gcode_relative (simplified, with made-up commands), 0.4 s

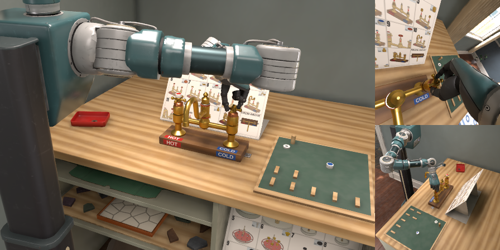R 467 -380 1035, 0 1 -100, 60 -80 -1, 15, tips 15 26 125, 15 68 125, 6 44 66, -10 42 58, -22 41 53. Base. Camera -636 -498 1512, 87 22 -45, 25 -97 2

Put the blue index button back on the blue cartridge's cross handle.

G91 G1 X-0.6 Y-0.2 Z20.0 A0.0 B0.0 C0.0 S16.5
M100 (middle) 0.0 -0.6 2.2
M100 (ring) 0.1 -3.8 4.7
M100 (little) 0.3 -0.9 3.7
